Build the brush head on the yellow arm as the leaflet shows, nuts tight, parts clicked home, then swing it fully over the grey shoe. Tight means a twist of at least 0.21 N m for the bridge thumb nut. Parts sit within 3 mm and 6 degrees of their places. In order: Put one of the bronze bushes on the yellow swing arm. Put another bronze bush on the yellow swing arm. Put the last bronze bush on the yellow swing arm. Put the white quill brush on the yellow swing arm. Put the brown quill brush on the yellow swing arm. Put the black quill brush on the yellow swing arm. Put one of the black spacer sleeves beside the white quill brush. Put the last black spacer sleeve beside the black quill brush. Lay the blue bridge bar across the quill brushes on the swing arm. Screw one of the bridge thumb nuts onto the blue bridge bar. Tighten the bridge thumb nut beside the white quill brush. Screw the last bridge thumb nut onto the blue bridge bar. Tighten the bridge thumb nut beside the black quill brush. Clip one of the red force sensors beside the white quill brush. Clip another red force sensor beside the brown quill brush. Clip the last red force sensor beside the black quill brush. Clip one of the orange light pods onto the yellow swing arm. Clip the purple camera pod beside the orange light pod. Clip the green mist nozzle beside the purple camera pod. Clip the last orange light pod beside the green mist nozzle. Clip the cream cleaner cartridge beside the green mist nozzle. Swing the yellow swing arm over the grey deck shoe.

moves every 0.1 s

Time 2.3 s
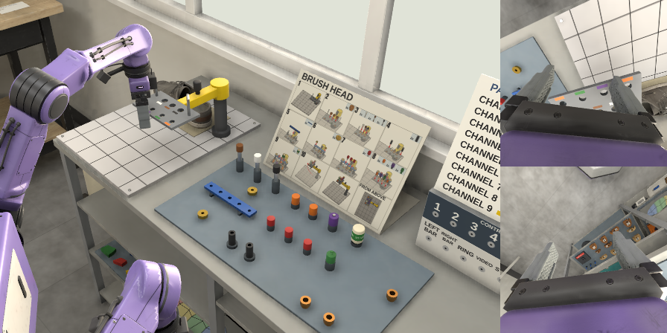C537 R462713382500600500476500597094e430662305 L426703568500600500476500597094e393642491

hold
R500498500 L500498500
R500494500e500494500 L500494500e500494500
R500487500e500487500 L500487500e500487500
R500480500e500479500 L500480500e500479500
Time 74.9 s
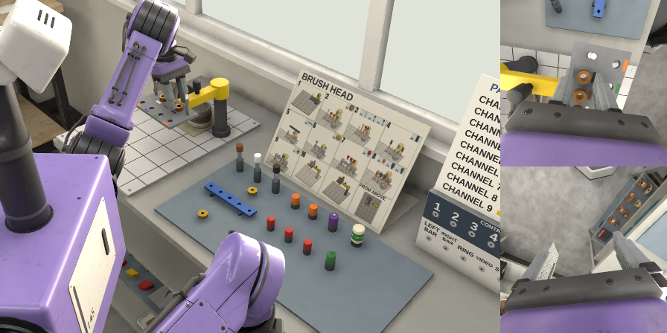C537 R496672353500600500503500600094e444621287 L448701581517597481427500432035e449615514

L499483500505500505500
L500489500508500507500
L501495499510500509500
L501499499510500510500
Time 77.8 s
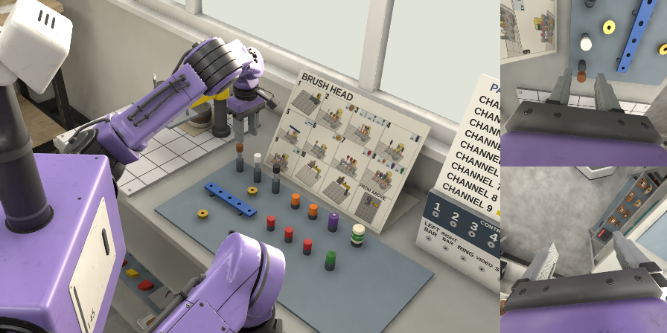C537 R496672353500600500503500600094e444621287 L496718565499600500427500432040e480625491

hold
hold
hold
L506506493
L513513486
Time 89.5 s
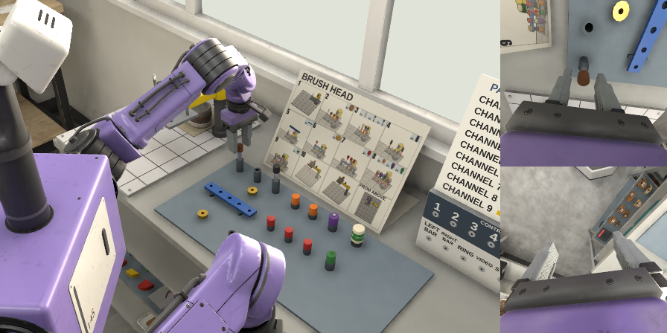C537 R496672353500600500503500600094e444621287 L491731570500600501427500432040e478630500

hold
hold
hold
L500500500499500500460
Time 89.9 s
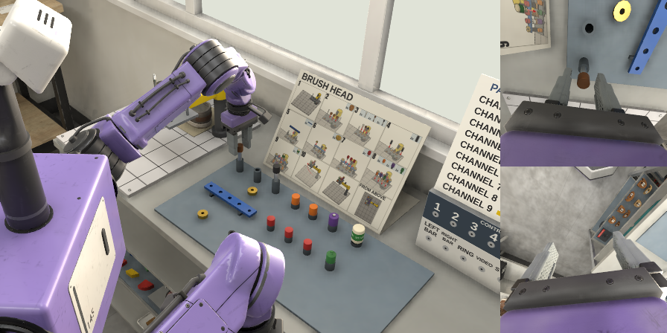C537 R496672353500600500503500600094e444621287 L491732570500600501426500432040e478630500

L500500500
hold
hold
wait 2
L499493500
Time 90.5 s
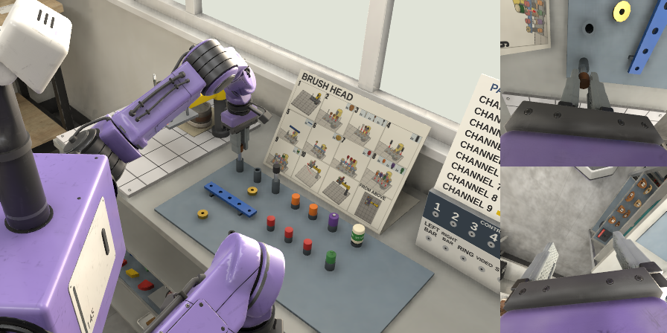C537 R496672353500600500503500600094e444621287 L491732570500600500426500432018e478631501

L499484500
L500472500e499488490
L499462500
L494451502
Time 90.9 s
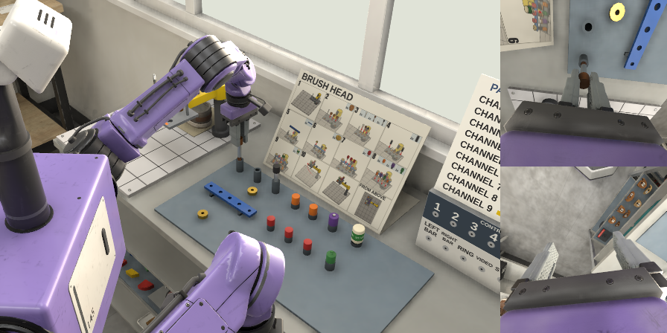C537 R496672353500600500503500600094e444621287 L490725570500600500426500432018e477627498

L486444504
L477441508
L469442511
L464444513e480477498
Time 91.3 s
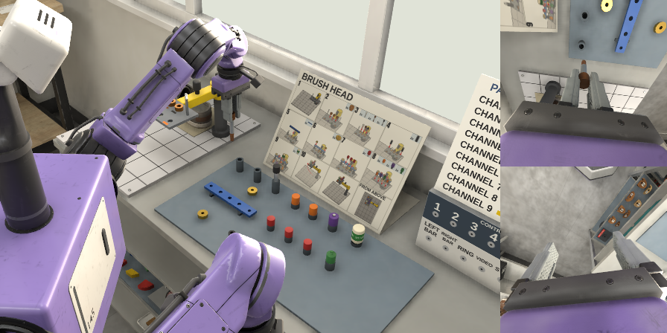C537 R496672353500600500503500600094e444621287 L484703572501600500426500432018e471617495

L461447514
L459449515
L456452516
L452456517
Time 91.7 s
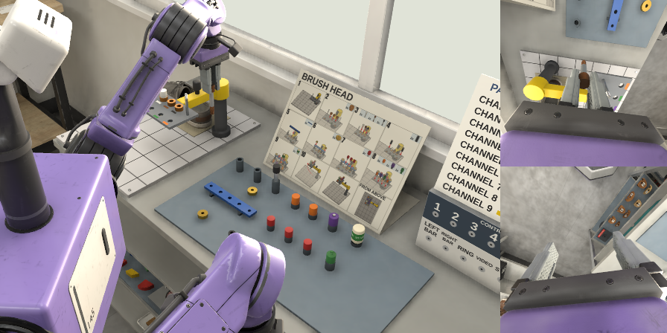C537 R496672353500600500503500600094e444620287 L470685577500600500426500432018e463610496

L449462518
L446473519e476494514
L445487519500501501500
L455503517
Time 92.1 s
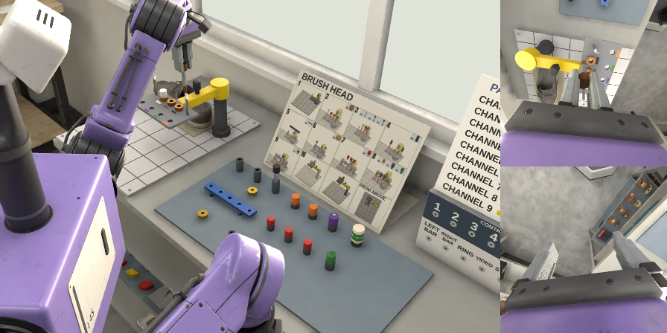C537 R496672353500600500503500600094e444620287 L451674584500600499426500432018e453607501

L467516513
L482521507
L492519502
L498511500
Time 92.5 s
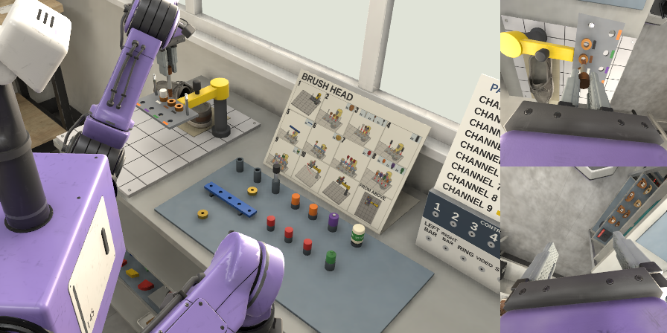C537 R496672353500600500503500600094e444620287 L442680587500600499426500433018e451608505

L500505499
hold
hold
hold
hold
